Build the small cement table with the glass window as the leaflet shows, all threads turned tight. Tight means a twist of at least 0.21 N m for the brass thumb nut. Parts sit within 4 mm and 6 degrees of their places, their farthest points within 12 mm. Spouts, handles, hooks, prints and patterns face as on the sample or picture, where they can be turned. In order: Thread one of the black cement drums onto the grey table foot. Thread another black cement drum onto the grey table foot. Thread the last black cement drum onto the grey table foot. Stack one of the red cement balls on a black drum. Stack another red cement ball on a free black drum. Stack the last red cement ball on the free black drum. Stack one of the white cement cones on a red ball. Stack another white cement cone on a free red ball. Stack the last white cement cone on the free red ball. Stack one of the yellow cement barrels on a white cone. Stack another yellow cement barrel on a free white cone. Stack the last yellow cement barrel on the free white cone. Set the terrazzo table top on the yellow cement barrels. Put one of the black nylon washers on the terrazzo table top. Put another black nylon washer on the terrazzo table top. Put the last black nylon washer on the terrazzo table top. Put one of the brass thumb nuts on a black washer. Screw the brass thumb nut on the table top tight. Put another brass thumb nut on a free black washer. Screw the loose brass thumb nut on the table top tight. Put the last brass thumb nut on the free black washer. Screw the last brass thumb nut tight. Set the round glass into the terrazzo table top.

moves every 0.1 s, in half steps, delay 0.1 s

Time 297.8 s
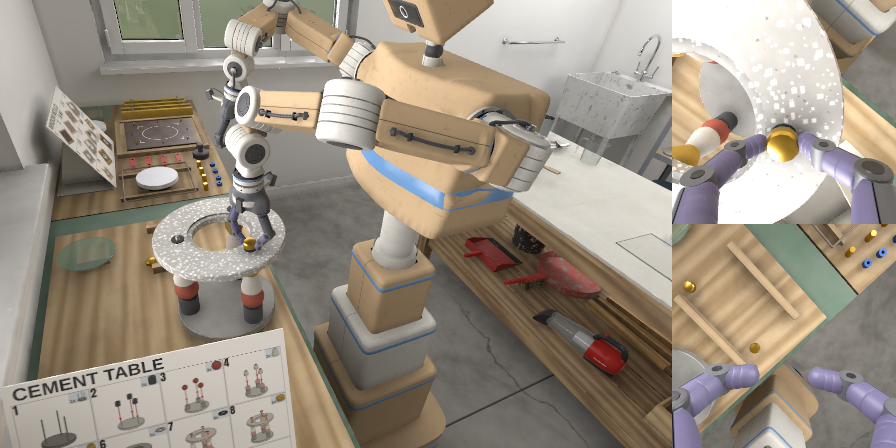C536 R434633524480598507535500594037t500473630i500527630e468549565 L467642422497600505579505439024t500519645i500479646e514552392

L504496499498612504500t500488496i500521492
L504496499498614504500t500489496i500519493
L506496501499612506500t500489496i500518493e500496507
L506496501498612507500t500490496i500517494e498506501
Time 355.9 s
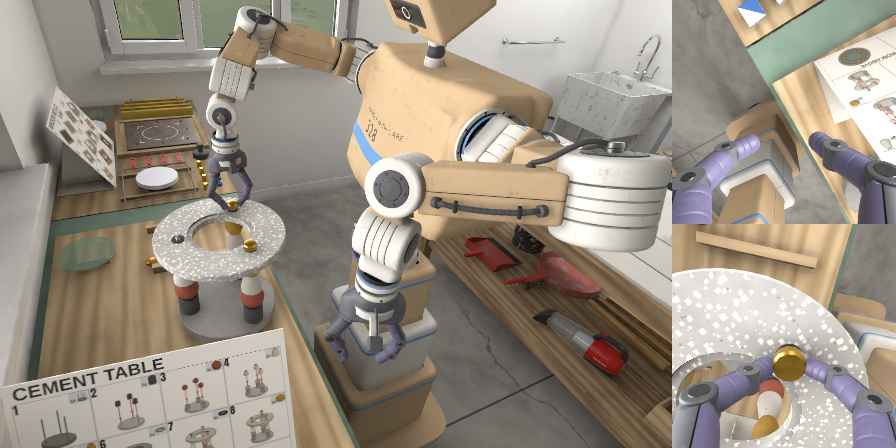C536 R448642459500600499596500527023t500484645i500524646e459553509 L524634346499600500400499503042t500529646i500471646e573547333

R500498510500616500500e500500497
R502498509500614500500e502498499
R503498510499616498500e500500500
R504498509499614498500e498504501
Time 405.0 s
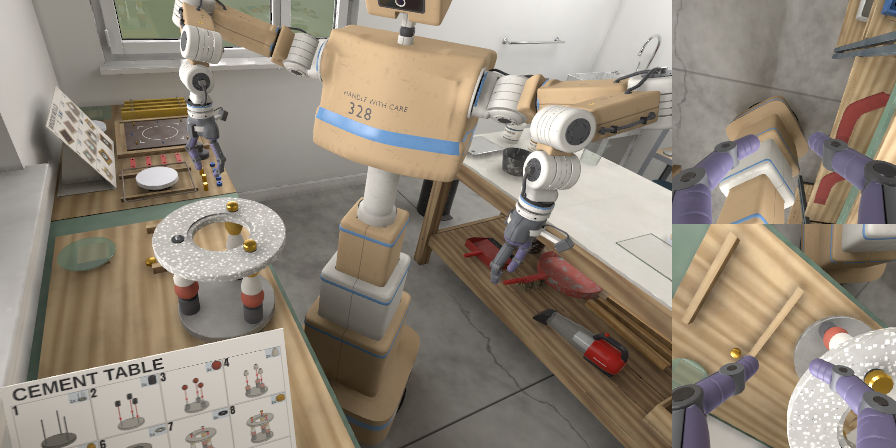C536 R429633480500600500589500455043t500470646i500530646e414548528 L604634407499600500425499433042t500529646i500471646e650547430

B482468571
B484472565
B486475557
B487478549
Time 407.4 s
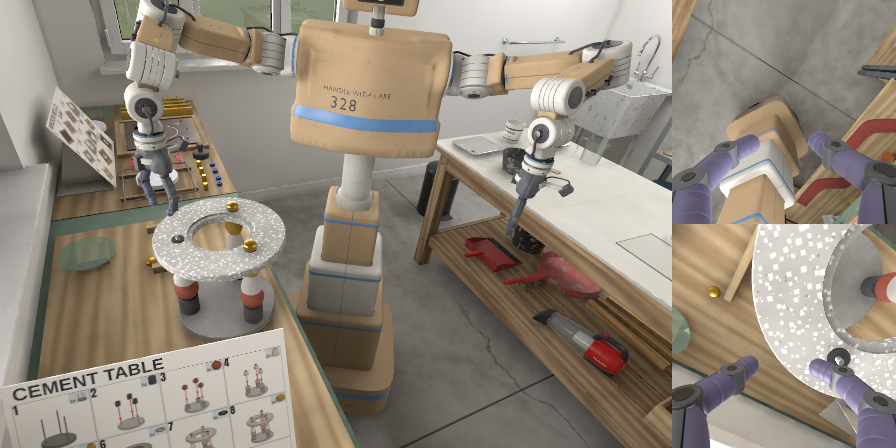C536 R411635438498600498577500436043t500470646i500530646e409551492 L620634445500600500449499414042t500529646i500471646e657547481

R434532505497538502500e496520495
R434534512498540501500
R436536518498540501500
R438542524498540501500
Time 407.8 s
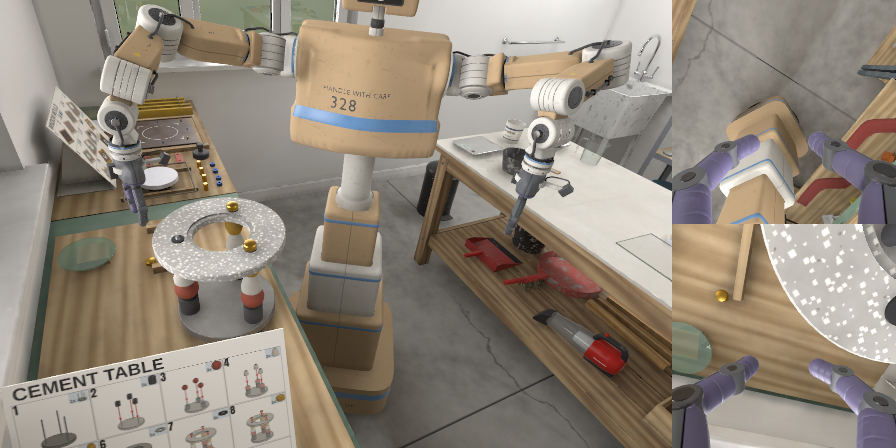C536 R397643440497600498555500416043t500470646i500530646e407556493 L620634445500600500449499414042t500529646i500471646e657547481

R441544529498538501500
R445548533500538500500
R450550537500538500500
R457552542500540500500
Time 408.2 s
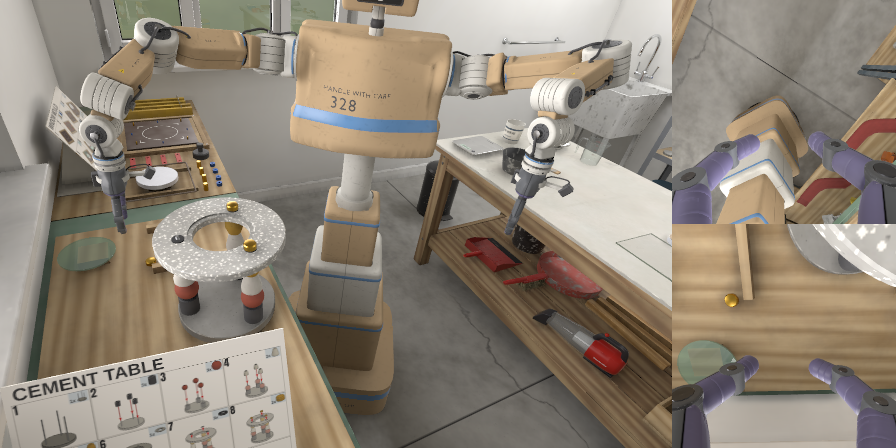C536 R385654446496600499529500404043t500470646i500530646e404564495 L620634445500600500449499414042t500529646i500471646e657547481

R462554546500540500500
R469558548499540498500
R475558551499538498500e483550528
R483560555499540498500e481548532
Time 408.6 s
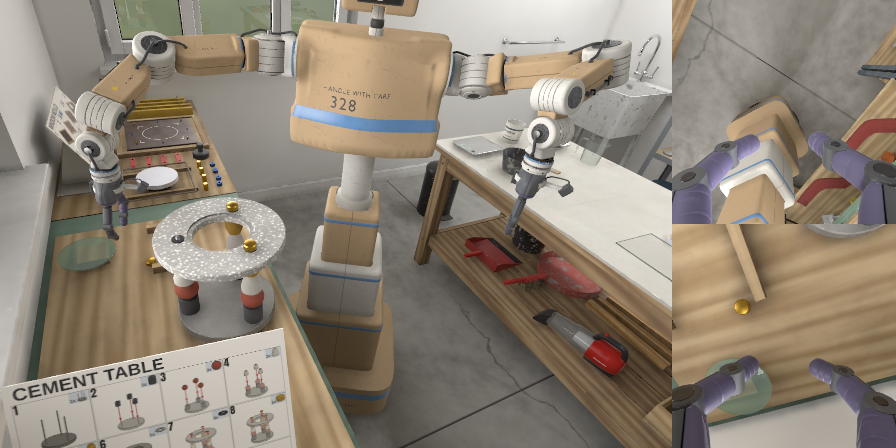C536 R377666455497600500501500400043t500470646i500530646e400572500 L620634445500600500449499414042t500529646i500471646e657547481

R491562559499540498500e482538533
R505564556499538498500e485530534
R515568556499538498500
R525568554499536498500
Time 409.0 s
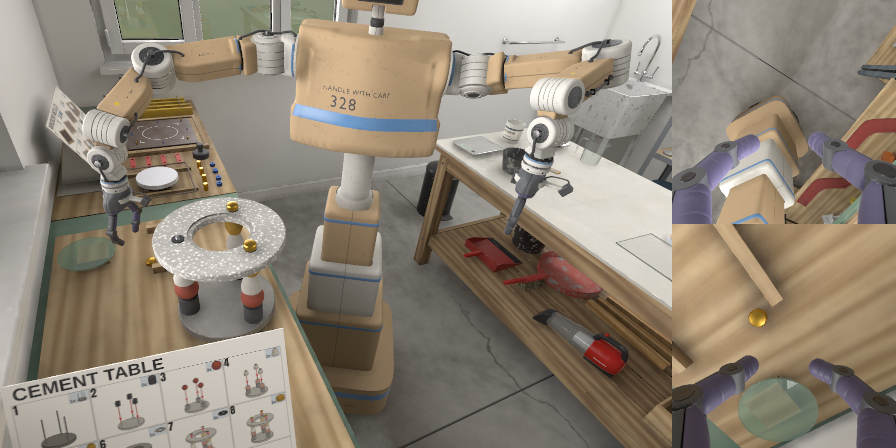C536 R377681467498600501472500404043t500470646i500530646e397580508 L620634445500600500449500414042t500529646i500471646e657548481

R529560546498534497500
R524548532498526497500
R513530518499516498500
R508514507
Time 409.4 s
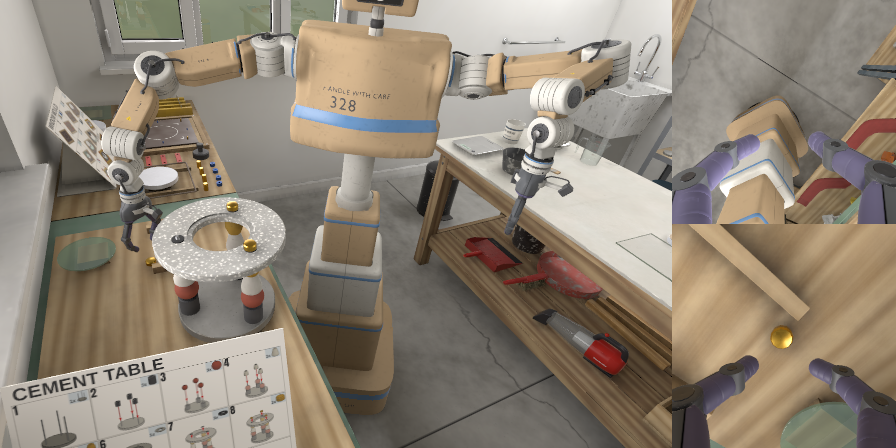C536 R382692474500600500454500411043t500470646i500530646e396585512 L620634445500600500449499414042t500529646i500471646e657547481

hold
hold
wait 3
R503496500
R506496501
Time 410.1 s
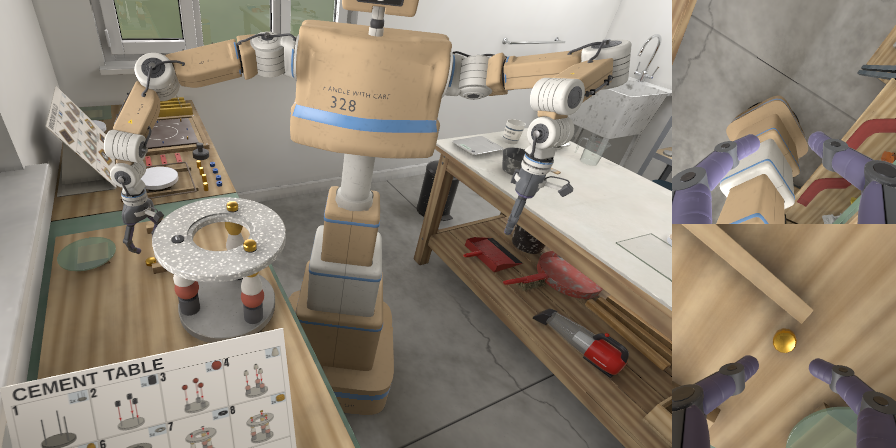C536 R382693474500600500453500411043t500470646i500530646e396585512 L620634445500600500449499414042t500529646i500471646e657547481

hold
hold
R501496502
R501498502
R501504502
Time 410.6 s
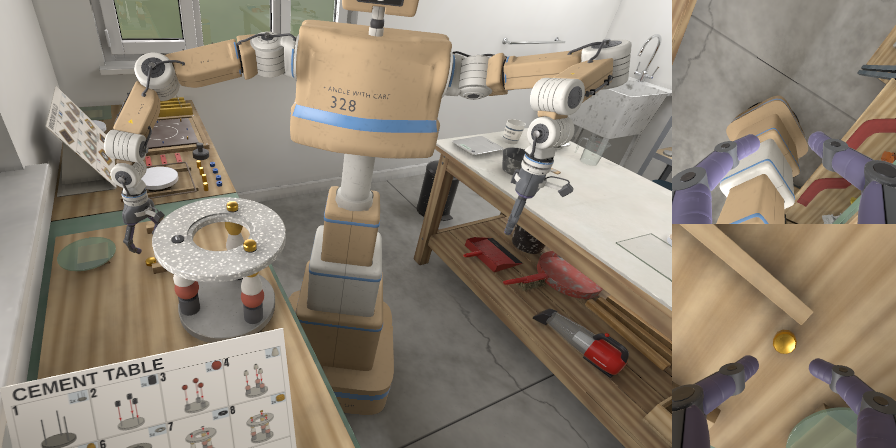C536 R382693474500600500454500411043t500470646i500530646e396585512 L620634445500600500449499414042t500529646i500471646e657547481

R501516502
R501530502
R501540502
R501540502
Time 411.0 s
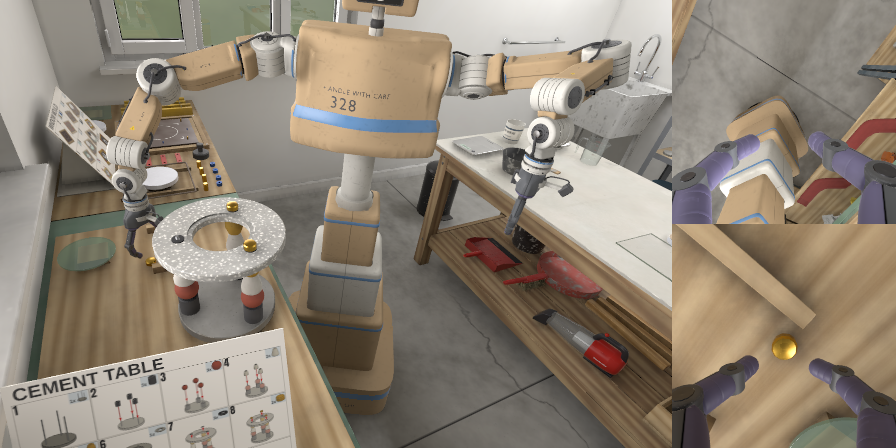C536 R382700474500600500454500411043t500470646i500530646e398589509 L620634445500600500449499414042t500529646i500471646e657547481

R501538502
R501528502
R501520502
R501512502
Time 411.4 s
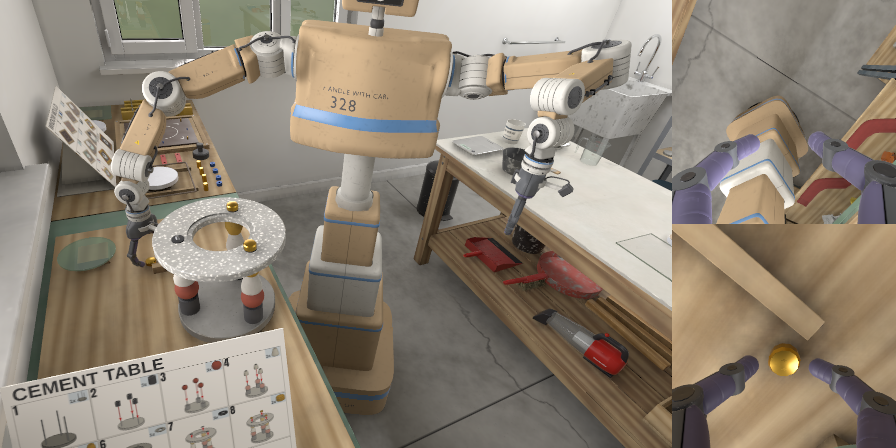C536 R382706473500600500454500411043t500470646i500530646e401595507 L620634445500600500449499414042t500529646i500471646e657547481

R502508503
hold
hold
Rt500505500i500496500
hold
